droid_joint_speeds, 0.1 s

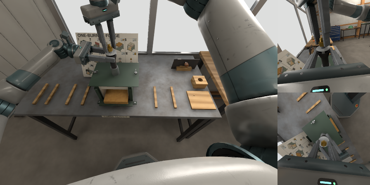R joints 107 9 -88 79 -75 97 -142, 623 31 1064, 1 0 -100, -55 83 0, 36. L joints 64 36 -60 86 142 -63 107, 622 24 1016, -20 -97 -14, -98 21 0, 51. Torso joints 632. Base. Camera 129 -13 1348, 59 -11 -80, -19 -98 0

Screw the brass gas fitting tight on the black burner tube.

[0.09, -0.01, -0.14, -0.01, 0.10, -0.09, 1.99, 1.00, 0.00, 0.00, 0.00, 0.00, 0.00, 0.00, 0.00, 0.68, 0.000, 0.000, 0.000, 0.00]
